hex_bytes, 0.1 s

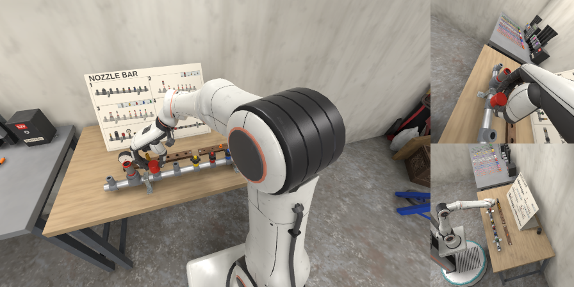R -248 555 454, 1 100 0, -100 1 -2, 33, tips 21 38 177, 34 93 178, 9 92 177, -14 58 88, -30 57 79. Base. Camera 680, 0 70 72, 100 0 0

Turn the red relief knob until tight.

8007FE7FA7F8800960DDB7FF8137F37FC7F38028008008007FA8077EF7FD8067ED800800800
